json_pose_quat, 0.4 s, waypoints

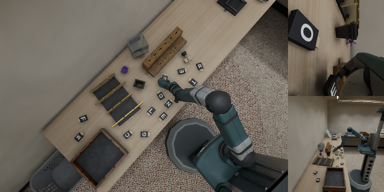R 636 -49 32, 40 -51 -76, 80 60 2, 20, tips 15 22 124, 15 72 125, 6 44 70. Base. Camera 462 287 1221, 15 -12 -98, -64 -77 0
{"arm": {"position": [0.636, -0.049, 0.032], "rotation": [0.312, 0.421, 0.839, -0.146], "gripper": 0.020, "thumb": [0.015, 0.022, 0.124], "index": [0.015, 0.072, 0.125], "middle": [0.006, 0.044, 0.070]}, "base": [0.000, 0.000, 0.000]}

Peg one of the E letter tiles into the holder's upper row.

{"arm": {"position": [0.640, -0.082, 0.089], "rotation": [0.327, 0.535, 0.777, -0.063], "gripper": 0.005, "thumb": [0.015, 0.029, 0.123], "index": [0.016, 0.064, 0.124], "middle": [0.006, 0.044, 0.066]}}
